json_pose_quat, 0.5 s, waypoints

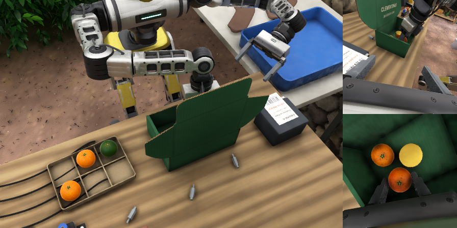R 495 21 911, 23 -5 -97, -20 -98 0, 52. L 431 237 995, 29 -85 -45, -94 -33 1, 110. Camera 1004 -308 1724, -55 24 -80, 39 92 2
{"right": {"position": [0.495, 0.021, 0.911], "rotation": [0.013, 0.988, -0.100, 0.118], "gripper": 0.052}, "left": {"position": [0.431, 0.237, 0.995], "rotation": [0.307, 0.696, -0.491, 0.425], "gripper": 0.110}}

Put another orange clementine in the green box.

{"right": {"position": [0.495, 0.021, 0.901], "rotation": [0.013, 0.988, -0.101, 0.118], "gripper": 0.067}}
